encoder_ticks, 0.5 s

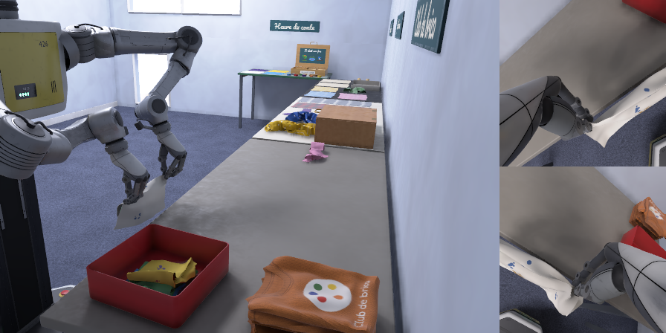R joints 60 31 -92 129 35 -93 112, 427 3 95, -26 -1 -96, 96 0 -26, 0, tips 18 46 134, 27 57 136, 2 54 137, -12 51 131. L joints 78 65 -127 139 19 -60 119, 426 221 94, -26 0 -96, -96 -1 26, 0, tips 17 -42 135, 26 -53 135, 6 -53 135, -12 -51 131. Torso joints 786. Base. Camera 1104 -935 586, -29 90 -33, 95 32 3
2735,2402,1002,3515,2444,985,3327,0,18,46,134,27,57,136,2,54,137,-12,51,131,2939,2785,603,3627,2262,1362,3402,0,17,-42,135,26,-53,135,6,-53,135,-12,-51,131,786,0,0,2048

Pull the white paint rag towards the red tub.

2727,2402,994,3513,2428,988,3330,0,21,79,118,20,37,127,5,42,130,-11,52,131,2928,2781,604,3622,2251,1360,3406,0,22,-76,118,19,-33,126,6,-45,130,-12,-51,131,786,0,0,2048
